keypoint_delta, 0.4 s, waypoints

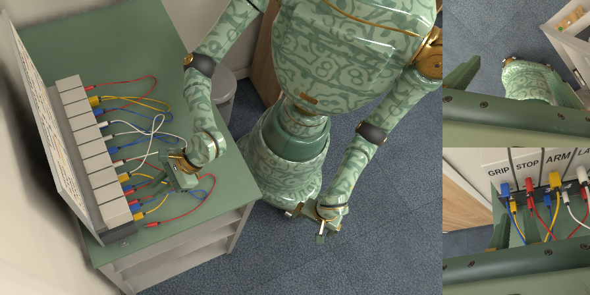R -96 1052 386, -64 70 -32, -45 0 89, 21. L 386 1251 358, 0 100 0, -87 0 50, 110. Base. Camera 2041, 7 89 44, 100 -8 0

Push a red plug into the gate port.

R528547475503500497502500497 L500500500 B500500500
